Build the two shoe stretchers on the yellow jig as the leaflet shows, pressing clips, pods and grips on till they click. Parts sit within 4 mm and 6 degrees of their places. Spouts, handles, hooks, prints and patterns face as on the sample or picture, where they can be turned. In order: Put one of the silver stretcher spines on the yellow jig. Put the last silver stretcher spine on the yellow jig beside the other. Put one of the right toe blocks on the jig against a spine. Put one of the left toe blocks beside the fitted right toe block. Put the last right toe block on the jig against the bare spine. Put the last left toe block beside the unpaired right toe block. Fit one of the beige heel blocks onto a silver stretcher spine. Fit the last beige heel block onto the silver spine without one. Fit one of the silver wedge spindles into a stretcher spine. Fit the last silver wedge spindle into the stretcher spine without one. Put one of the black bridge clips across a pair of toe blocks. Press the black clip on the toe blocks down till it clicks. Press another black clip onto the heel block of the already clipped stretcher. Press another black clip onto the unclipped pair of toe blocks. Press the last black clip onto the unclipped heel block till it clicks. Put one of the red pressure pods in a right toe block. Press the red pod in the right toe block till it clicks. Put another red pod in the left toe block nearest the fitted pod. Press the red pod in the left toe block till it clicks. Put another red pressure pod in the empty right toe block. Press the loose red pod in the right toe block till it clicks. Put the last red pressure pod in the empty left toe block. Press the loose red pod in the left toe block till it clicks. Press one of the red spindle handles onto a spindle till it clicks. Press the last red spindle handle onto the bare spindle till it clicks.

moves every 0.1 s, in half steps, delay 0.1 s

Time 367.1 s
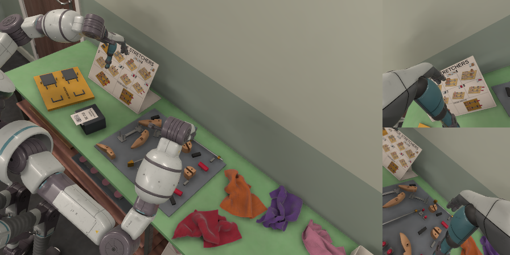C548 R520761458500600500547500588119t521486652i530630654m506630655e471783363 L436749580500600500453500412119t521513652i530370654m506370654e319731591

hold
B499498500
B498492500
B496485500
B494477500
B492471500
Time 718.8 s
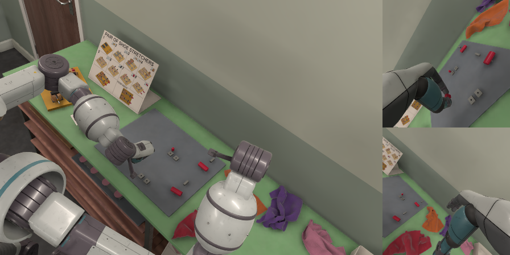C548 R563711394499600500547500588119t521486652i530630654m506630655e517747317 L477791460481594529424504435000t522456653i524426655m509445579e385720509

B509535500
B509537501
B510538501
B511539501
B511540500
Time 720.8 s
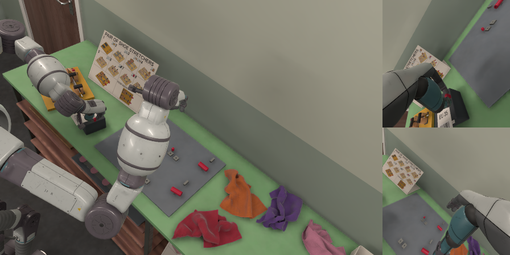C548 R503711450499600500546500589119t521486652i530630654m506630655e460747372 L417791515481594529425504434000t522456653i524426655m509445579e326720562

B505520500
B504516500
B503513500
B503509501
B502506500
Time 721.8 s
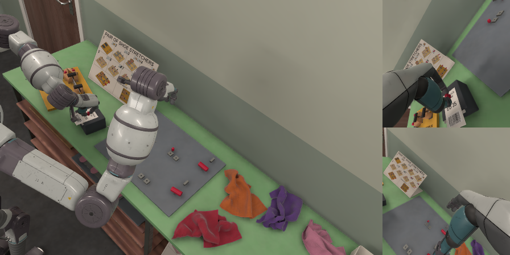C548 R495711458499600500546500589119t521486652i530630654m506630655e451747379 L409791523481594529425504434000t522456653i524426655m509445579e317720570

hold
L499488503
L494478506
L483476519500504500500
L468486535500510500500
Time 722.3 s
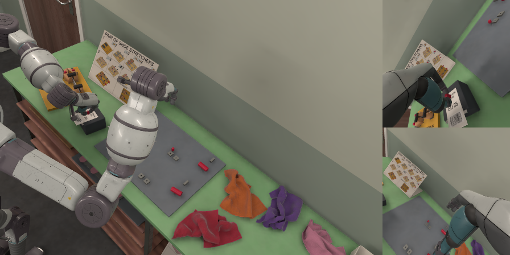C548 R495711458499600500546500589119t521486652i530630654m506630655e451747379 L408789523481594529425504434000t522456653i524426655m509445579e317719570

L452494556500514500500
L443500569500516500500
L435504578500518500500e388490550
L431508583500520500500
L428510587498520501500
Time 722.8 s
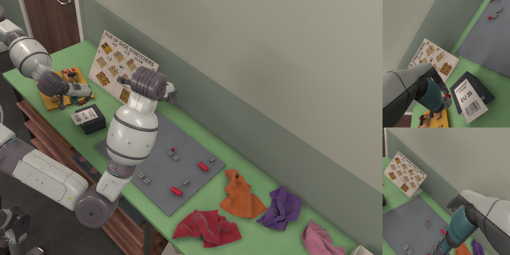C548 R495711458499600500546500589119t521486652i530630654m506630655e451747379 L397787537484594531417505444000t522456653i524426655m509445579e298714581

L428510587498520501500
L427510585500522500500
L427510585499522498500
L427512585499520498500
L429512584500520500500
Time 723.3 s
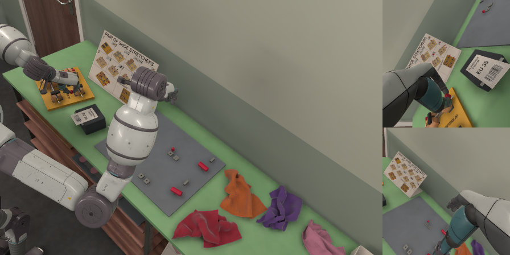C548 R495711458499600500546500589119t521486652i530630654m506630655e451747379 L379790559490594534408505461000t522456653i524426654m509445579e263711589

L429512584500520500500
L428512587498520501500
L428514587498520501500
L428514587500522500500e391482481
L429516584499522498500e401478477
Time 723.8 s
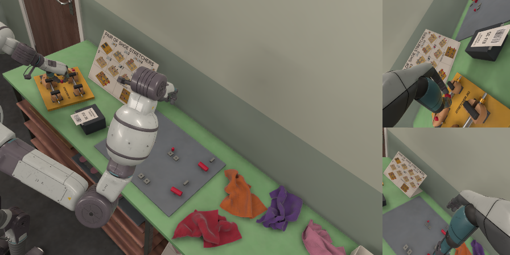C548 R495711458499600500546500589119t521486652i530630654m506630655e451747379 L361793581496594534403504478000t522456653i524426655m509445579e232708588

L430516586499520498500
L435516578500518500500
L441520572500518500500
L451524559498514501500
L464528545498512501500
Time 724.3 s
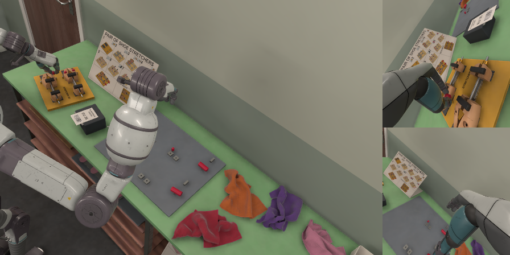C548 R495711458499600500546500589119t521486652i530630654m506630655e451747379 L345797601503594535400505496000t522456653i524426655m509445579e211703582

L479530524
L492528510
L498520501
hold
hold
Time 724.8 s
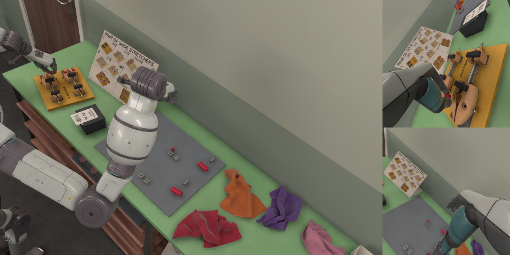C548 R495711458499600500546500589119t521486652i530630654m506630655e451747379 L339804607504594534400504501000t522456653i524426655m509445579e209703582

hold
hold
L501504497501500497500
L500506496501500495500
L498510497
L500510500
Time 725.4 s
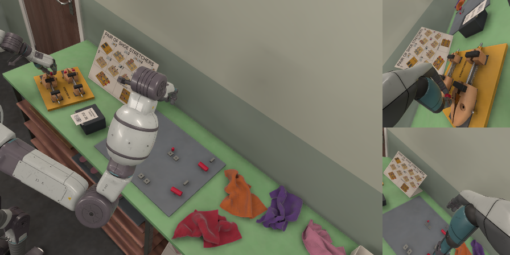C548 R495711458499600500546500589119t521486652i530630654m506630655e451747379 L340805607506594534400506501000t522456653i524426655m509445579e208705581

L501512502
L502510499
L500508500
L500510500
hold
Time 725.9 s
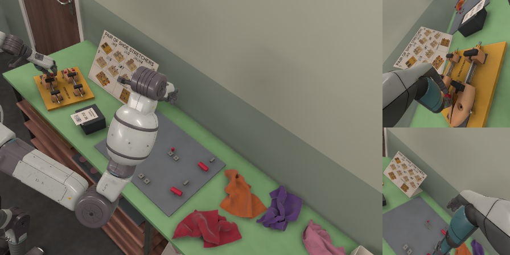C548 R495711458499600500546500589119t521486652i530630654m506630655e451747379 L340807607507594534400507501000t521456653i524426655m509445579e208707581

Lt503490497
hold
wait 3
L500502500
L500500500t503493498i501508498
Lt501498499i500503499
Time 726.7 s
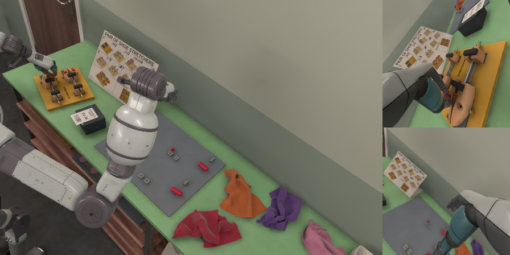C548 R495711457499600500546500589119t521486652i530630654m506630655e451747379 L340808607507594535400507501000t521456653i524426655m509445579e208708581

Lt499500500i500499500
Lt500501500
Lt500501500i500499500
Li500499500
Lt500503500i499497500
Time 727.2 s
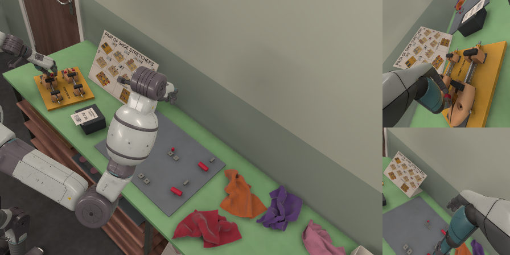C548 R495711457499600500546500589119t521486652i530630654m506630655e451747379 L340808607507594534400507501003t521457653i524424655m509445579e208708581

Lt500504500
Lt500503500
Lt500503500m500501505
hold
L500494500t501502500m500501510e503492501
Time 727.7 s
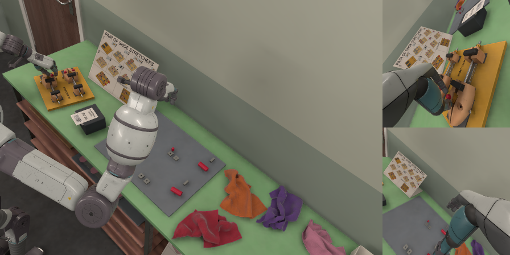C548 R495711458499600500546500589119t521486652i530630654m506630655e451747379 L340808607507594534400507501008t521461653i523421655m509445579e208708581

L500486500t501499500i500502500m500500511e500484500
L500476500t501498500e497478499
L500472500t501494499i501506499m500500502
L500482500t500499500i500502500m500500501
Lt500498499i500503499
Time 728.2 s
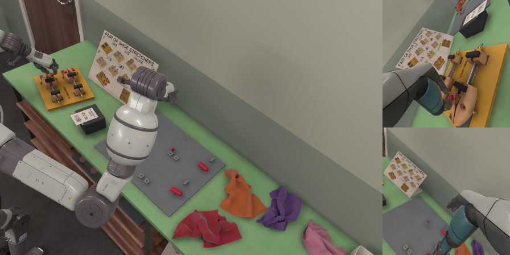C548 R495711458499600500546500589119t521486652i530630654m506630655e451747379 L340804607507594534400507501006t522460653i523423655m509446592e207704581

Lt500502501i500499501
L500500500
hold
hold
L501500502491502501500t500498500i500503500
L500500504482502501500t500494500i501507500
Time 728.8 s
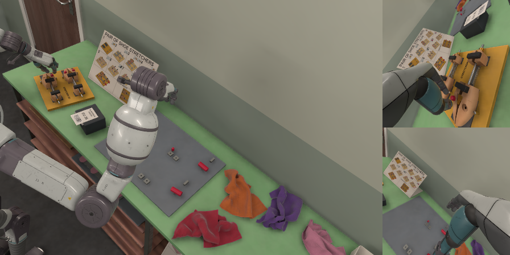C548 R495711458499600500546500589119t521486652i530630654m506630655e451747379 L340803607507594534400507501006t522461653i524424655m509446593e207703581

L501498506479500501500
L504504500482500501500t500495500i501507500e545432508
L504504500484502500500t500495500i501506500e580392509
L502500503487500501500t499495500e599374506
L500496507t499495500e577404496
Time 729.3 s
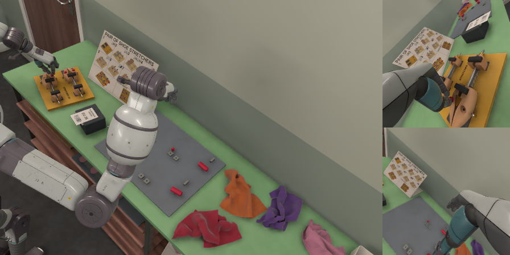C548 R495711458499600500546500589119t521486652i530630654m506630655e451747379 L340804606507598520400507501000t522454653i525432656m509446593e218688583

L498502501497498502500t500497499i500504499e541458499
Lt500496499m500500498e513486499
Lt500497499i500502499e504496500
Lt500496499i500503499e503500501
Li500502499m500500499e500500500
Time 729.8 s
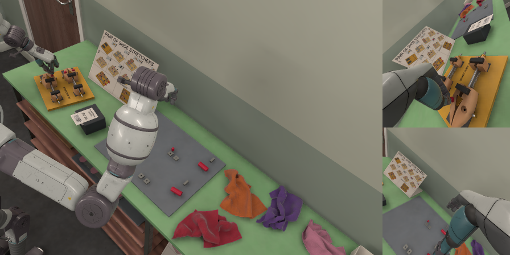C548 R495711458499600500546500589119t521486652i530630654m506630655e451747379 L340803607506598516400506500000t521452654i525435655m509446591e228675583

Lt500497499i500499500e503502501
Lt500498499m500500501e496504500
Le496504500
hold
Lt500496499
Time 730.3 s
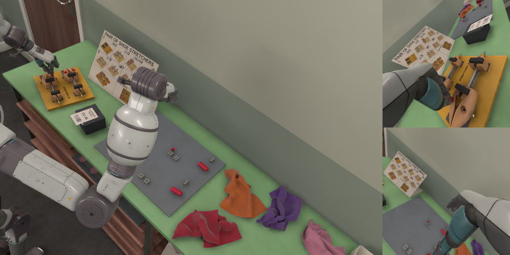C548 R495711458499600500546500589119t521486652i530630654m506630655e451747379 L340803607506598517400506500000t521453654i525437655m509446591e227676583

hold
hold
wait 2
Lt500497499
hold
hold
